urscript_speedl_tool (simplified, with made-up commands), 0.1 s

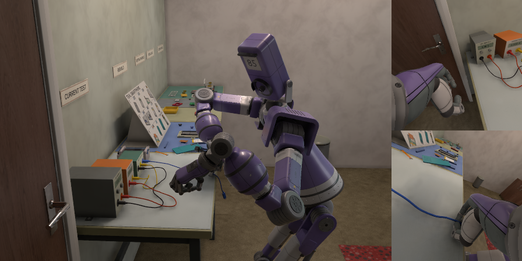R 62 741 1665, -17 98 5, 31 0 95, 0, tips 18 38 106, 19 52 108, 6 44 64, -10 42 57. L -41 566 1140, -5 96 28, 98 0 17, 12, tips 17 -28 107, 17 -66 107, 6 -44 74, -10 -40 66. Base. Camera 1667, -1 29 96, 100 2 0

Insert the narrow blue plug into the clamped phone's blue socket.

right: speedl(in_tool([0.023, -0.007, -0.057, 0.00, 0.00, 0.00]), a=5)
right: rq_move(255)
right: set_thumb([0.000, 0.000, 0.000])
right: set_index([0.000, 0.000, 0.000])
right: set_middle([0.000, 0.000, 0.000])
right: set_ring([0.000, 0.011, -0.009])
left: speedl(in_tool([0.000, 0.000, 0.000, 0.00, 0.00, 0.00]), a=5)
left: rq_move(223)
left: set_thumb([0.000, 0.000, 0.000])
left: set_index([0.000, 0.000, 0.000])
left: set_middle([0.000, 0.000, 0.000])
left: set_ring([0.000, 0.000, 0.000])
set_base([0.000, 0.000, 0.00])
